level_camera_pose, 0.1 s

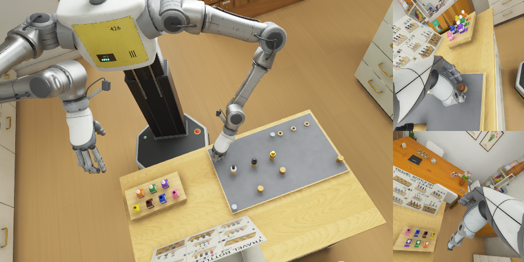R -374 706 369, 0 100 0, 5 0 -100, 104, tips 9 -10 133, 25 112 135, 7 113 135, -11 113 131. L -46 1220 579, -1 100 0, 59 0 81, 33, tips 15 -26 134, 25 -75 135, 7 -75 135, -11 -43 71. Base. Camera 1253, -11 86 50, 99 13 0
R406676342500600500505500400104t500500500i500500500m500500500r500500500 L489805395499600500559500581033t500500500i500500500m500500500r500500500 B500500500

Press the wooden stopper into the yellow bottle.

L489805395499600500559500581031t500499500i500501500m500502500
